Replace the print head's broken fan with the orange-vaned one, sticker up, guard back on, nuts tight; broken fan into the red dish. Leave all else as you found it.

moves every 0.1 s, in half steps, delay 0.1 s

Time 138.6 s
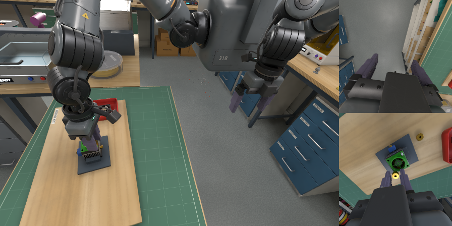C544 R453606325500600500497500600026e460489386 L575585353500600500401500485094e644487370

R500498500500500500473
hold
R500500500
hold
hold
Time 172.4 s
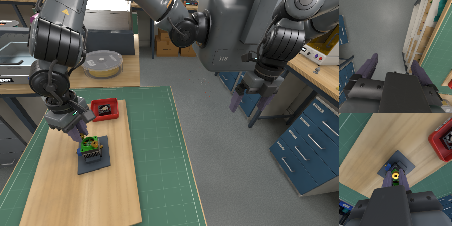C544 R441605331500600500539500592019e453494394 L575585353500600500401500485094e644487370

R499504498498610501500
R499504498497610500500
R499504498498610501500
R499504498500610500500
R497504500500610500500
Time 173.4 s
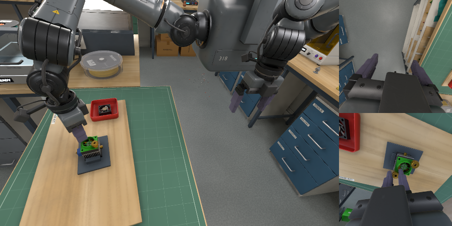C544 R441605330500600500563500422019e441510400 L575585353500600500401500485094e644487370

R497504500500610500500
R498504501498610501500e500500500
R498504501498610501500e503498500
R498504501500610500500e499504498
R498504501500610500500e499502498
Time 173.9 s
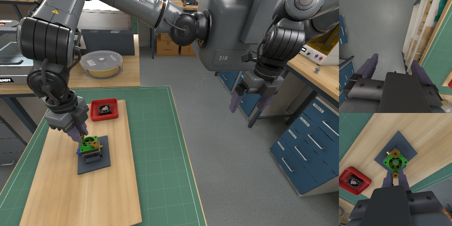C544 R441605330500600500465500406019e441511401 L575585353500600500401500485094e644487370

R498504501500610500500e500500497
R498504501500610500500e503496497
R500504500500610500500
R500504500500610500500e499502498
R500504500500608500500e500500500
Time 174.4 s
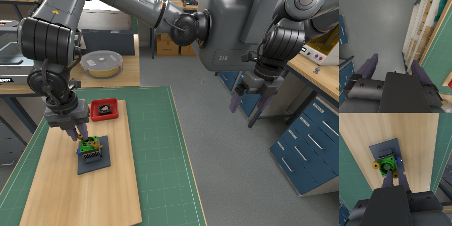C544 R441605331500600500401500483019e441512401 L575585353500600500401500485094e644487370

R500504500500608500500e500500500
R500504500500602500500e500500500
R500504500500564500500
hold
R500504500499504498500
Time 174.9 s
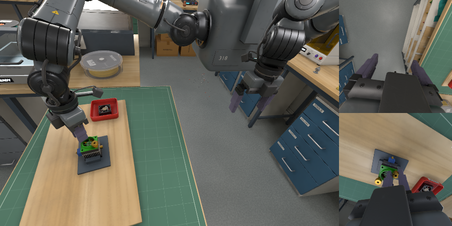C544 R441606331500600500425500566019e441512400 L575585353500600500401500485094e644487370

hold
hold
R500504500500500500510
R500504500500500500508
hold
hold
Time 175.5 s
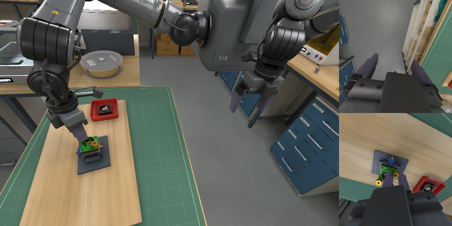C544 R441606330500600500426500567021e441512401 L575585353500600500401500485094e644487370

R500500500500492500500
R500498500500454500500
R500498500500414500500
R500500500500394500500e516468492
R500500500500390500500
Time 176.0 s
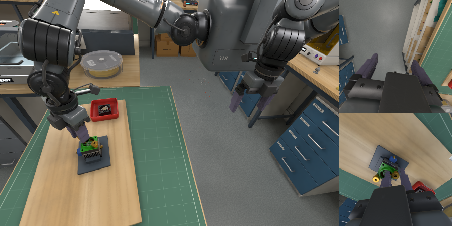C544 R441606330500600500408500538027e442510400 L575585353500600500401500485094e644487370

R500500500500390500500
R500500500500392500500
R500500500500392500500e521468488
R500500500500390500500
R500498500500390500500
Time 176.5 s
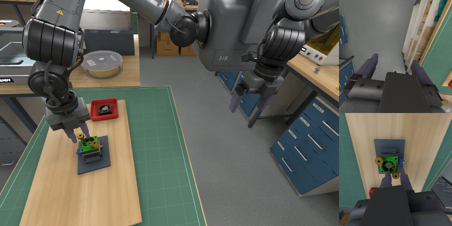C544 R441606331500600500421500439027e447501397 L575585353500600500401500485094e644487370

R500498500498392501500
R500500500500392500500e527468486
R500500500500390500500
R500500500500390500500
R500500500500392500500
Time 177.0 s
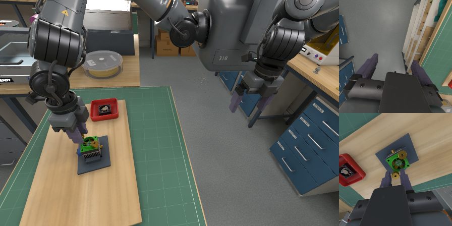C544 R441606330500600500513500401027e453493393 L575585353500600500401500485094e644487370

R499498498500392500500e520482489
R500498500500392500500e507492496
R498500501500390500500e498500501
R500500500500390500500e497502503
R500500500500390500500e504498499
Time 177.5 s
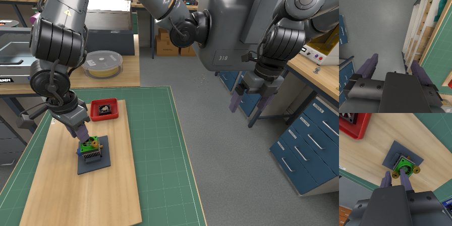C544 R441606330500600500592500462027e457490391 L575585353500600500401500485094e644487370

R500500500500392500500e501498502
R500500500500392500500e502498499
R500500500500390500500e500498500
R500500500500390500500e497504503
R500500500500392500500e498502501
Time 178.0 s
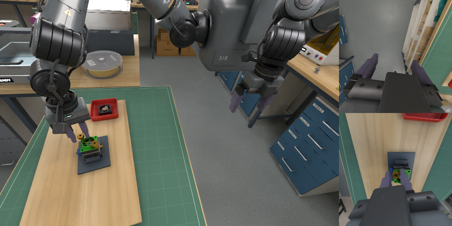C544 R441606330500600500580500561027e458489391 L575585353500600500401500485094e644487370

R500500500500390500500e502500499
R500498500500398500500
R500500500500438500500
R500500500500478500500
hold
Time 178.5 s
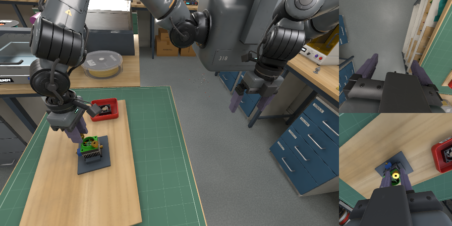C544 R441605330500600500503500600027e459488390 L575585353500600500401500485094e644487370

hold
R500500500500502500473
hold
hold
hold
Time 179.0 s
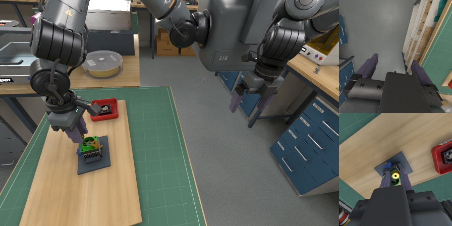C544 R441605331500600500502500600027e459488390 L575585353500600500401500485094e644487370

hold
hold
hold
hold
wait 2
R500500500500508500500
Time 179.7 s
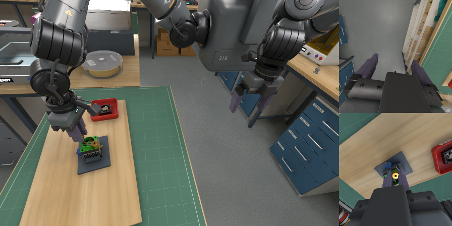C544 R441605331500600500502500600019e459488390 L575585353500600500401500485094e644487370

R500500500500546500500
R500500500500586500500
R500500500500604500500
R500500500500610500500
R500500500500610500500
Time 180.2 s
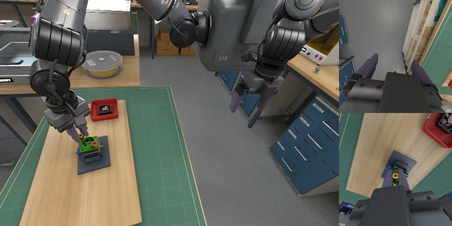C544 R441605331500600500562500578018e455491393 L575585353500600500401500485094e644487370

R499500498499608498500
R499500498499610498500
R499500498500610500500
R499500498500610500500
R499500498500608500500
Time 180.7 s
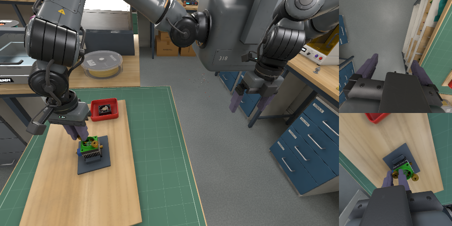C544 R441606331500600500599500485018e448500397 L575585353500600500401500485094e644487370

R499500498500608500500
R499500498500610500500
R499500498500610500500
R499500498500610500500
R497500500500610500500
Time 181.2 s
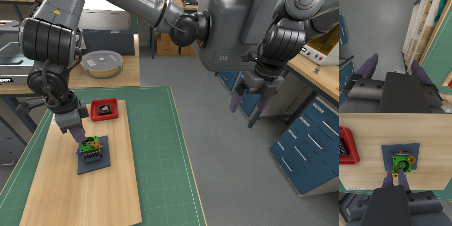C544 R441606330500600500537500407018e442508400 L575585353500600500401500485094e644487370

R497500500500608500500e494510505
R497500500500608500500e500498500
R497500500500610500500e498502501
R497500500500610500500e502498499
R498500501500610500500e502498499
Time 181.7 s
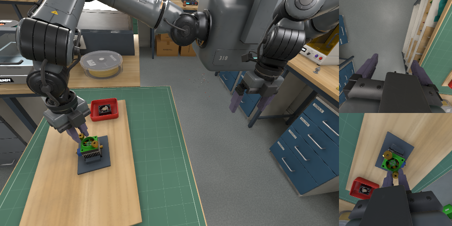C544 R441606330500600500438500422018e441512400 L575585353500600500401500485094e644487370

R498500501500608500500e502496499
R498500501500608500500
R498500501500610500500e502498499
R498500501500610500500e503496497
R498500501500610500500e502498499
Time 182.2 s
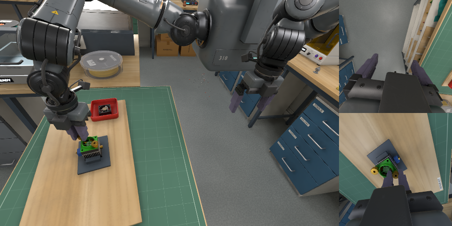C544 R441606330500600500401500514018e441512401 L575585353500600500401500485094e644487370

R500500500500602500500e502498499
R500500500500562500500
R500500500500522500500
hold
hold
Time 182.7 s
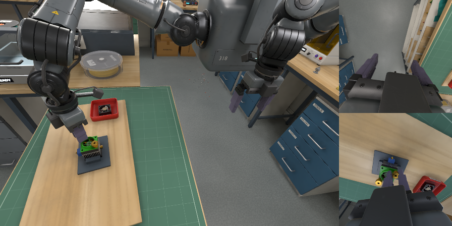C544 R441606330500600500426500567018e441512401 L575585353500600500401500485094e644487370

R500500500500498500510
R500500500500498500508
hold
hold
hold
hold
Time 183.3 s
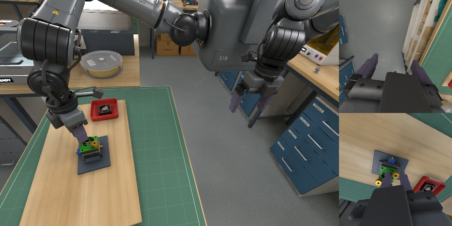C544 R441606330500600500426500567029e441512401 L575585353500600500401500485094e644487370

R500500500500492500500
R500500500500454500500
R500500500500414500500
R500500500500394500500e515470493
R498500501500390500500
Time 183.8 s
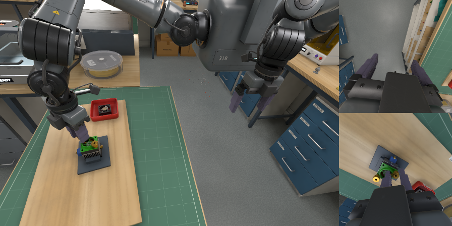C544 R441606330500600500407500538026e442510400 L575585353500600500401500485094e644487370

R500500500500392500500
R500500500500392500500
R500500500500390500500e523466487
R500500500500390500500
R500498500500390500500
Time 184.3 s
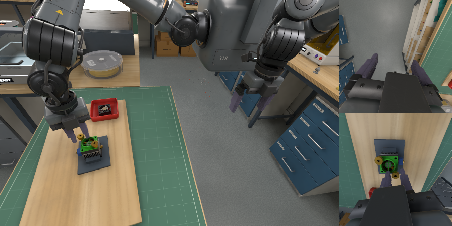C544 R440606330500600500421500439026e447501397 L575585353500600500401500485094e644487370

R500500500500392500500
R500500500500392500500
R500500500498390501500e528468484
R500500500498390501500
R500500500500392500500
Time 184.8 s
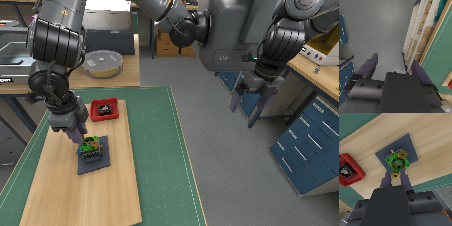C544 R441606330500600500513500401026e453493393 L575585353500600500401500485094e644487370

R500498500500392500500e517486489
R500498500500392500500e507494496
R500500500500392500500e500500500
R500500500500390500500e498502501
R500500500500390500500e502498499
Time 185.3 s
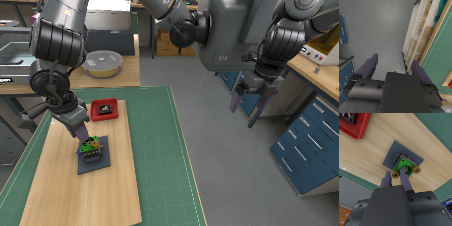C544 R441606330500600500592500461026e457490391 L575585353500600500401500485094e644487370

R500500500500390500500e500500500
R500500500500392500500e502498499
R500500500500392500500e502500499
R500500500500390500500e497504503
R500500500500390500500e498502501
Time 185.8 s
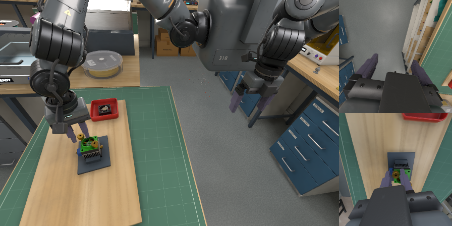C544 R441606330500600500580500560026e458489391 L575585353500600500401500485094e644487370

R500500500500390500500e502498499
R500500500500398500500
R500500500500438500500
R500500500500480500500
hold
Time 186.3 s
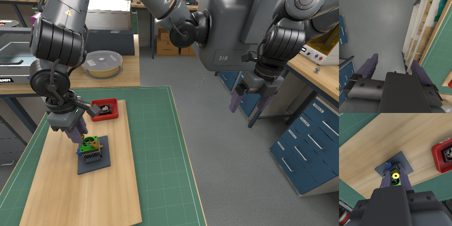C544 R441606330500600500503500600026e459488390 L575585353500600500401500485094e644487370

hold
R500500500500500500473
hold
hold
hold
hold
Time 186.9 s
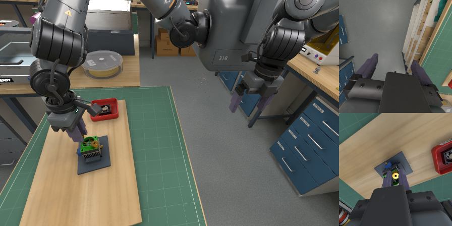C544 R441606331500600500501500600019e459488390 L575585353500600500401500485094e644487370

hold
R500500500500526500500
R500500500500570500500
R500500500500598500500
R500500500500608500500
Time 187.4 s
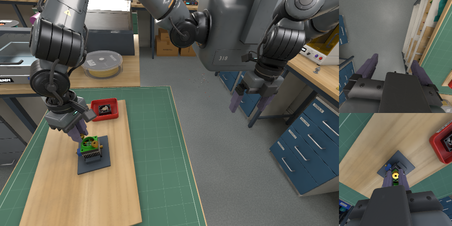C544 R441606331500600500535500594019e457489391 L575585353500600500401500485094e644487370

R500500500500610500500
R500500500500608500500
R499500498499608498500
R499500498499610498500
R499500498500610500500
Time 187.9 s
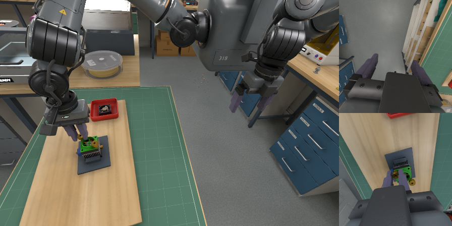C544 R441606331500600500599500517019e450497396 L575585353500600500401500485094e644487370

R499500498500610500500
R499500498500610500500
R499500498500610500500
R499500498500610500500
R499500498500608500500
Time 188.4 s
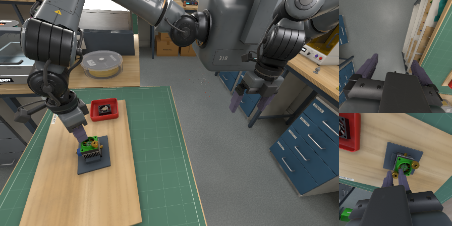C544 R441606331500600500564500423019e444506399 L575585353500600500401500485094e644487370

R499500498498608501500
R497500500500610500500
R497500500500610500500e498502501
R497500500500610500500
R497500500500608500500e502496499
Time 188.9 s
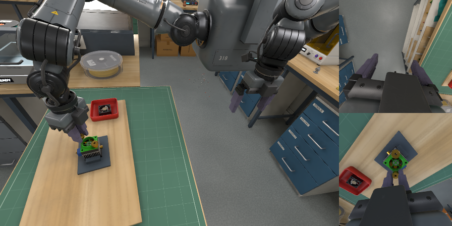C544 R441606330500600500465500406019e441512400 L575585353500600500401500485094e644487370

R498500501500608500500e502498499
R498500501500610500500e504492499
R498500501500610500500e502498499
R498500501500608500500e499504498
R498500501500610500500e502498496
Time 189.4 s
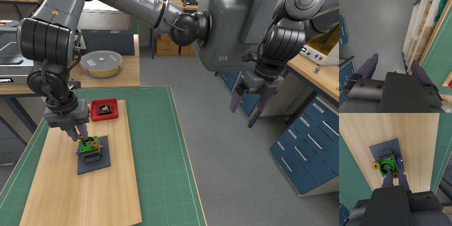C544 R441606330500600500402500483019e441511401 L575585353500600500401500485094e644487370

R498500501500610500500
R498500501500608500500e502498499
R500500500500584500500
R500500500500540500500
hold
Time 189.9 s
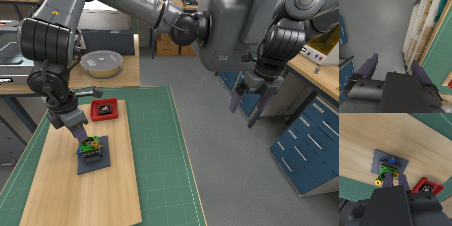C544 R441606330500600500425500566019e441512401 L575585353500600500401500485094e644487370

hold
R500500500500500500510
R500500500500500500508
hold
hold
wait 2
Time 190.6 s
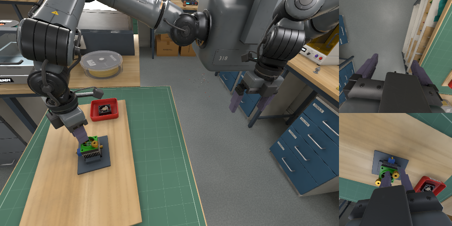C544 R441606330500600500426500567027e440512401 L575585353500600500401500485094e644487370

R500500500500492500500
R500500500500454500500e509482495
R500500500500412500500
R500500500500394500500
R500500500500392500500
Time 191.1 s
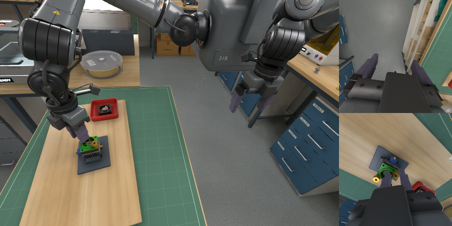C544 R441606330500600500407500538027e442509400 L575585353500600500401500485094e644487370

R500500500500392500500
R500500500500390500500e521466488
R500500503501390502500
R500500500500390500500
R500500500500392500500
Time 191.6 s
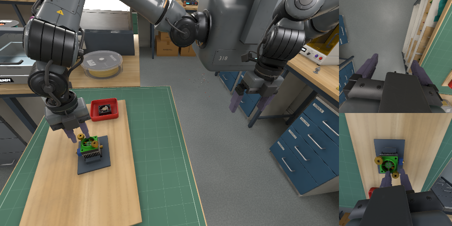C544 R441606331500600500421500439027e447501397 L575585353500600500401500485094e644487370

R500498500500392500500
R500498500500390500500e527468483
R500500500500390500500
R500500500500392500500
R500500500500392500500
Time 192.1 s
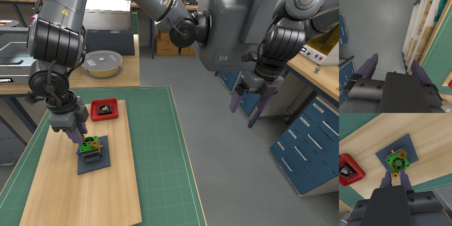C544 R441606330500600500513500401027e453493393 L575585353500600500401500485094e644487370

R500500500498390501500
R500500500500390500500e513488494
R500500500500392500500e498502501
R500500500500392500500e492506506
R500500500500390500500e500500500
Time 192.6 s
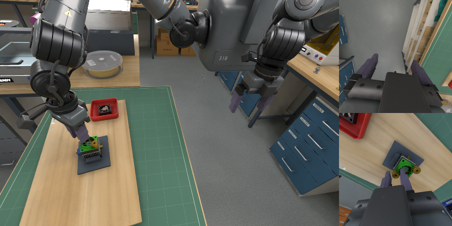C544 R441606330500600500592500461027e458489390 L575585353500600500401500485094e644487370

R500500500500390500500e500500500
R500500500500392500500e502498499
R500500500500392500500e502500499
R500500500500392500500e496504501
R500500500500398500500e500500497
